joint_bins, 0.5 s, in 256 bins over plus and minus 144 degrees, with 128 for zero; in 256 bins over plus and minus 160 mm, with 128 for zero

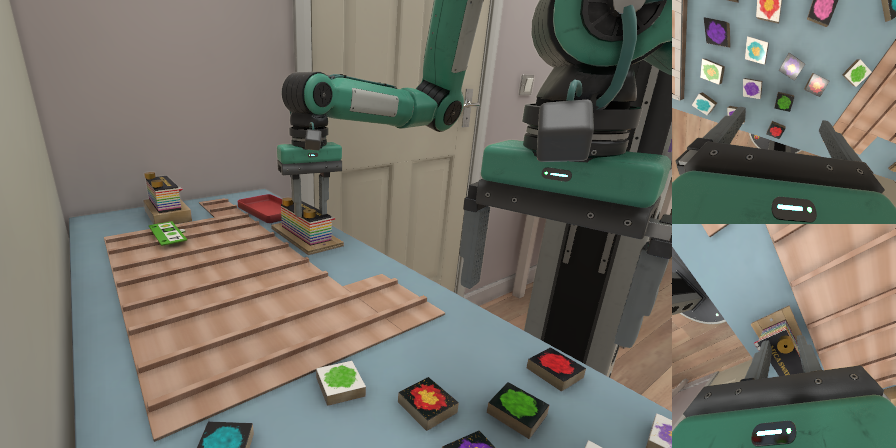R joints -17 15 11 113 17 -98 113, 342 -389 74, -1 0 -100, 89 -46 0, 38. L joints 38 23 -66 97 44 -94 62, 496 67 138, 0 0 -100, 0 -100 0, 110. Torso joints 870. Base. Camera 816 143 304, -67 -66 -34, -70 71 0

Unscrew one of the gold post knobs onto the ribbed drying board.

128 128 128 127 128 129 128 89 128 128 128 128 128 128 128 255 128 128 128 128
